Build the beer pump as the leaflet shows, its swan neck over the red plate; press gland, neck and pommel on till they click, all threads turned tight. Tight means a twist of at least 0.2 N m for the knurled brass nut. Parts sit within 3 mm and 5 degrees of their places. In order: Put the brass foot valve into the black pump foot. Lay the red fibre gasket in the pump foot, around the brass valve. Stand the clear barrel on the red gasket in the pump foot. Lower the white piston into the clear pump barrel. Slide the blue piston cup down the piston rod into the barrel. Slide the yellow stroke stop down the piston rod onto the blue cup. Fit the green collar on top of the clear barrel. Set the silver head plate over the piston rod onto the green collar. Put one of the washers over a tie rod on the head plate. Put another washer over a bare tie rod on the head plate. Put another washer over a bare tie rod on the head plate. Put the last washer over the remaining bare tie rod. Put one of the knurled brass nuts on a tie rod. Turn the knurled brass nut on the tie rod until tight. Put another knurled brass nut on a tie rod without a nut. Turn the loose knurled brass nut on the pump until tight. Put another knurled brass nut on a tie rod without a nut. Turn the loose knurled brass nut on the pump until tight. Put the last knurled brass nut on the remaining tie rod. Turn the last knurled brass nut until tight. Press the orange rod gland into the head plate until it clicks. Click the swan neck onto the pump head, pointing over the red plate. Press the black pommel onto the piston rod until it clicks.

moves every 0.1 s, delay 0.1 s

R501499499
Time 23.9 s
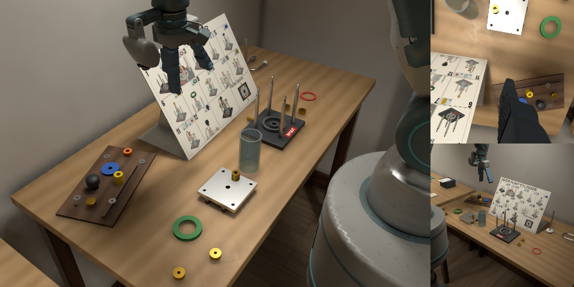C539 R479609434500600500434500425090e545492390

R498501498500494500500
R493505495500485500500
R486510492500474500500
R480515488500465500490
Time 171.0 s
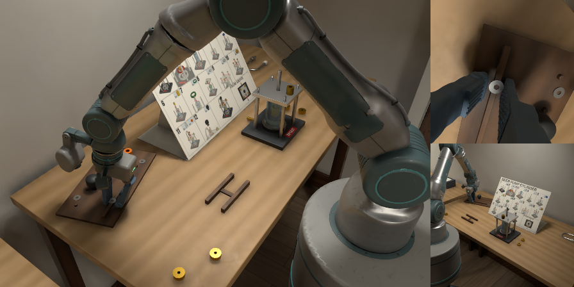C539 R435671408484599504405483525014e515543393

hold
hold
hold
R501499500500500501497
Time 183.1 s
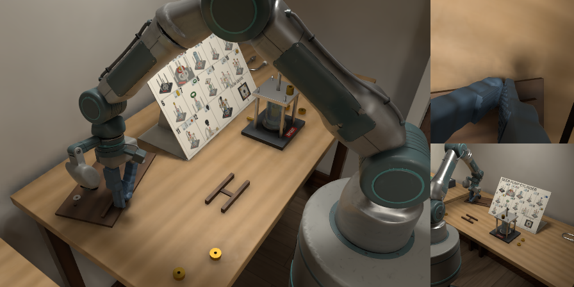C539 R443670405504597477442484420002e512547400

R504500505
R507500509
R506500508
hold
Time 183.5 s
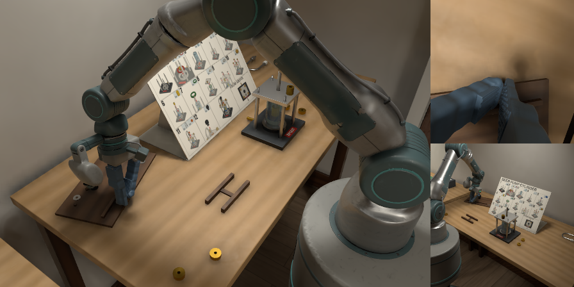C539 R445670407504597477442483420002e513547401

hold
hold
R501496500
R501492501
R496489504
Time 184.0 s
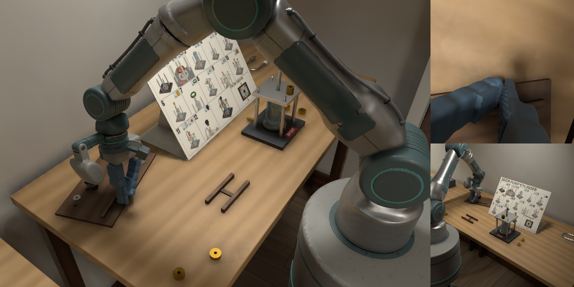C539 R445669408504597477442484420002e513546401

R491489507
R488491509
R489493508
R494495505
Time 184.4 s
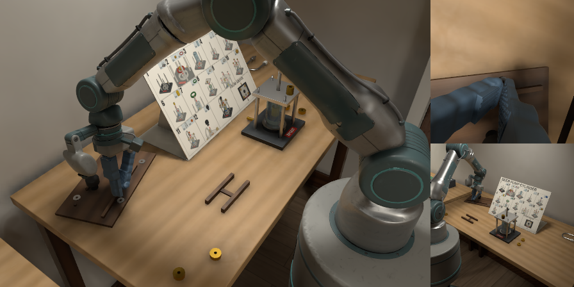C539 R440666411504597477442484420002e512548403

hold
hold
hold
R502497500503510499500
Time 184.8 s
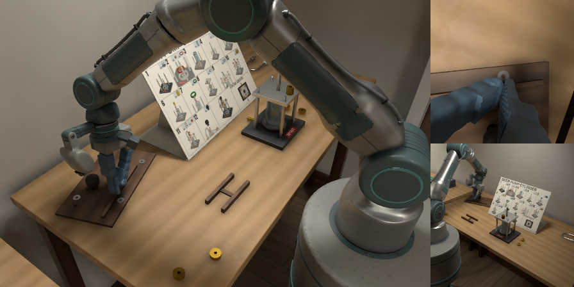C539 R440666411504597477442484420002e512548403

R503496501506520497500
R505495500510530497500
R506496500512537497500
R506496500513541498500
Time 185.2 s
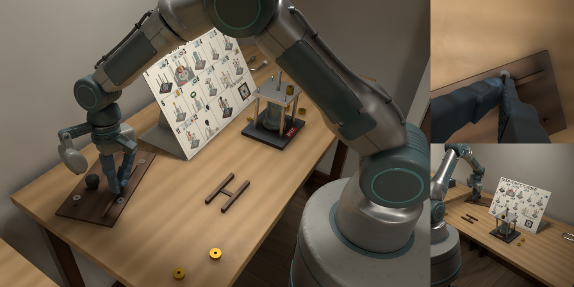C539 R441664411501599488415495448002e515544399

R506498501513542499500
R506498501513542502500
R507499501513542504500
R507499501513542506500
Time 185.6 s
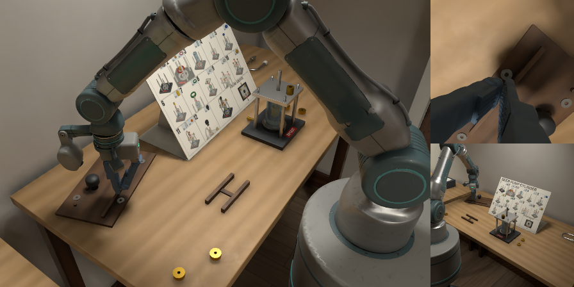C539 R443664412498600507400498506002e517540393

R506500500512540507500
R505501500509533507500
R504502500506525506500
R503501501504514504500
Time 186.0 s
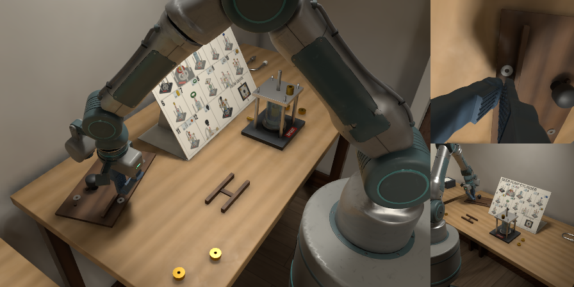C539 R445665412496598521415485550002e518539389

hold
hold
hold
R500505499
R499510498
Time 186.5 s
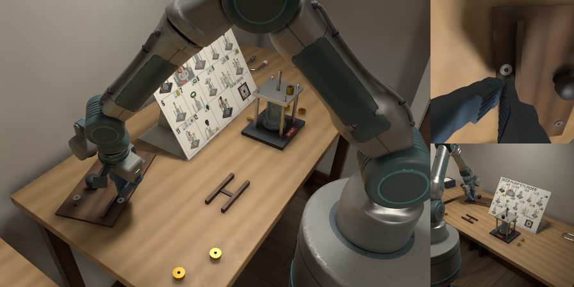C539 R445665412495597523417483554002e518539388

R499511498
R500508499
hold
hold
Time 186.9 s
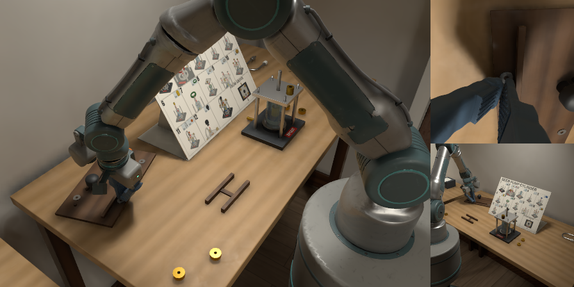C539 R444670411495597523417483553002e515541388

hold
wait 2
R501499500
R501500498
R501500490
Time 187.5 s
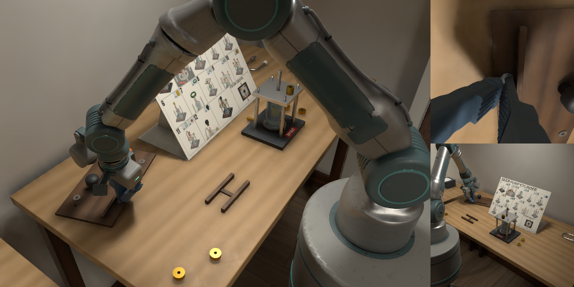C539 R444670411495597523417483554002e515541388

R500499481
R498499474
R496499472500500500511
R496499474
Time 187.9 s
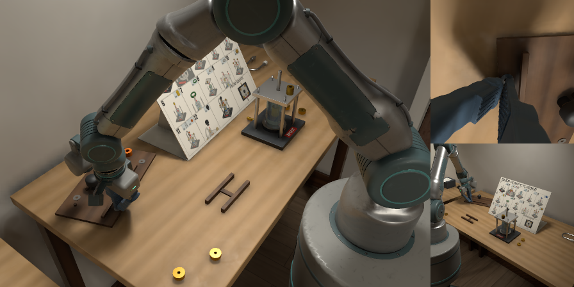C539 R443670401495597524417483554002e515542383

R497499479
R499499488
R501499496
hold
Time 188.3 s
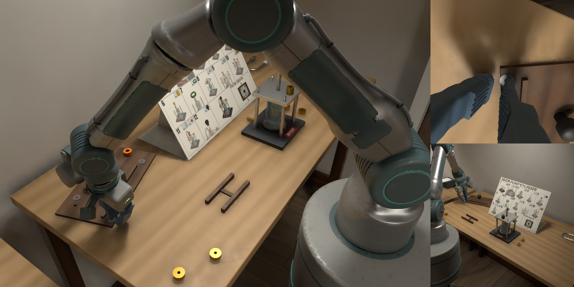C539 R442670396495597524417483554013e514542380

hold
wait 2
R503499495
R504499490500500499500
R503499491
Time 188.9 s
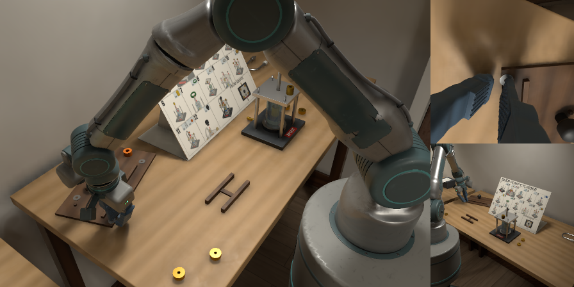C539 R443670394496597523417483554013e514542379

hold
R501496500
R501492501499499500500
R499488501497492500500
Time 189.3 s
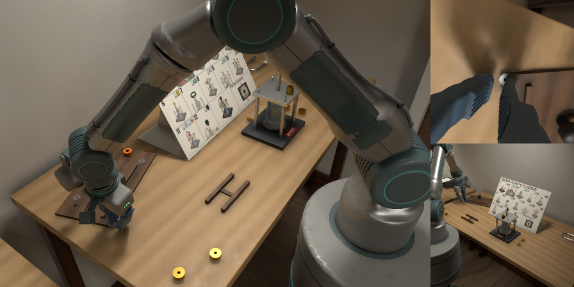C539 R443670393496597523417484554013e514542379

R496486502496483499503
R494486502494473498500
R493489501493466498506
R492493502492463499500
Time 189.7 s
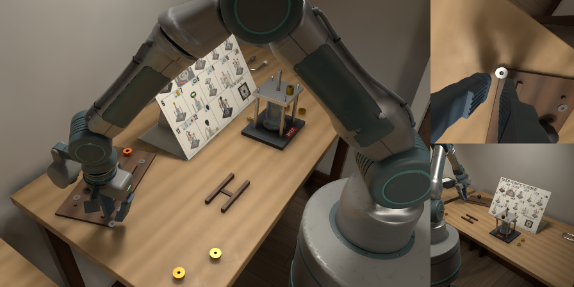C539 R440664393492599513403489522019e518539382

R492498502492461500500
R492502502493461502500
R492504502493463504500
R494504502495470504500
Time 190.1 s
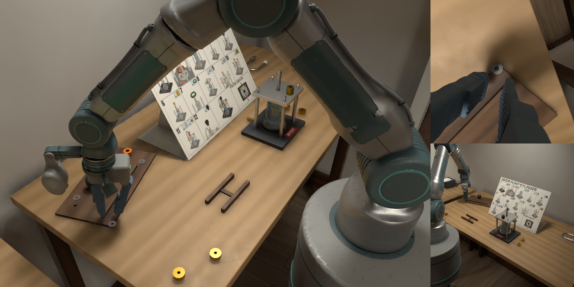C539 R436665394488599497406487469019e517540388

R496504501497478503503
R499502500498488502500
R500500500
hold
